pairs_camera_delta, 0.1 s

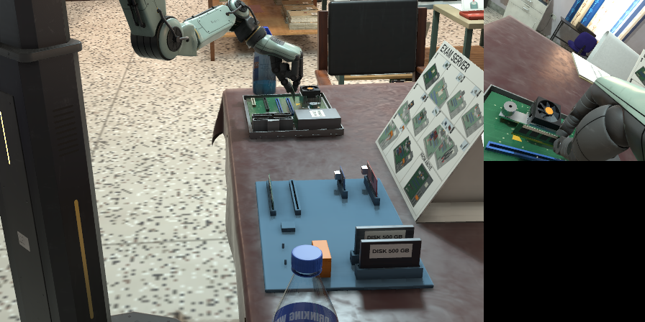R 142 -212 1841, 19 90 39, 96 -8 -29, 0, tips 19 49 147, 23 63 150, 8 54 76, -14 51 67. Base. Camera 1398, -2 -92 -40

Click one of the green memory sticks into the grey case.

position x=-2 y=+8 z=+21 rotation rx=+0.4 ry=-0.5 rz=+0.0 thumb thumb_x=+7 thumb_y=+36 thumb_z=-19 index index_x=+7 index_y=-35 index_z=-21 middle middle_x=+0 middle_y=-1 middle_z=+1 ring ring_x=+0 ring_y=-1 ring_z=+1 | base forward=+0 left=+0 turn_left=+0.0
